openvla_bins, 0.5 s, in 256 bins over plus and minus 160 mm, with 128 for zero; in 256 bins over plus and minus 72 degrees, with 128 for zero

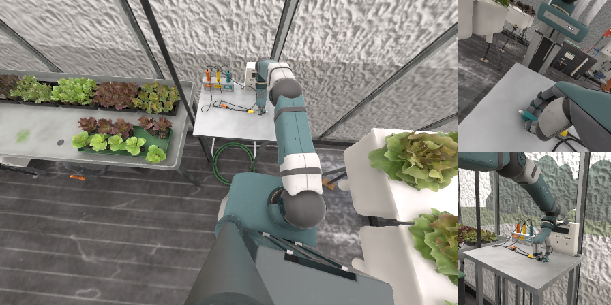R 200 -250 906, 23 35 91, -26 92 -29, 12, tips 14 34 123, 24 61 125, 7 62 123. Camera 772, 0 -36 -93

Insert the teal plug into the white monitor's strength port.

123 100 68 146 178 166 0 128 125 131 128 130 129 128 128 128
